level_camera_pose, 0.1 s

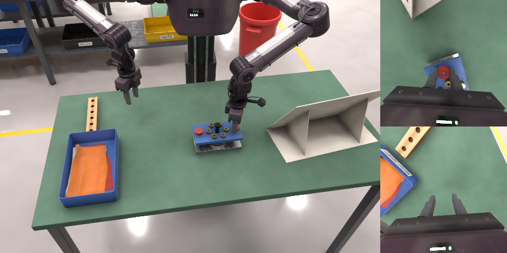R -250 852 1000, 1 100 0, 46 -1 89, 42. L 169 925 901, 1 100 1, -28 1 -96, 29. Base. Camera 1872, -1 72 70, 100 1 0
R437713500501600500546499589042 L542731475501600501472501404029 B500500500

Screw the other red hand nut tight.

L542731475501600501470501405042
